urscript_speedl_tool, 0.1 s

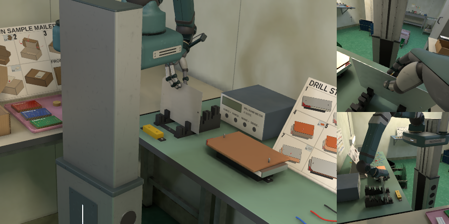R 79 676 1935, 32 85 -43, -77 -4 -64, 17, tips 15 31 125, 22 62 126, 4 63 125. Base. Camera 849, 2 38 93, 100 -5 0

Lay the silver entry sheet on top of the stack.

speedl(in_tool([0.000, 0.000, 0.000, 0.00, 0.00, 0.00]), a=5)
rq_move(231)
set_thumb([-0.002, 0.060, 0.000])
set_index([0.000, -0.060, 0.000])
set_middle([0.000, -0.050, 0.000])
set_base([0.000, 0.000, 0.00])
